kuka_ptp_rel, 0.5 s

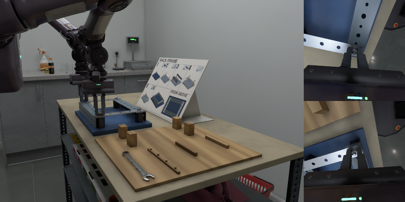R joints 108 13 -110 110 -70 11 110, 385 -3 80, 0 -1 -100, -97 24 0, 13. L joints -36 133 21 127 -52 13 -108, 386 277 80, 0 0 -100, -99 -15 0, 13. Torso joints 721. Base. Camera 149 -899 309, 44 87 -20, 89 -45 -1

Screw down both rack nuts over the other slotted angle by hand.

R: PTP_REL {A1 -1.60, A2 0.66, A3 1.49, A4 -0.36, A5 -1.58, A6 -0.88, A7 37.21}
R: GRIP(11.5)
L: PTP_REL {A1 0.57, A2 0.46, A3 -1.13, A4 -0.17, A5 1.07, A6 0.50, A7 -38.67}
L: GRIP(11.5)
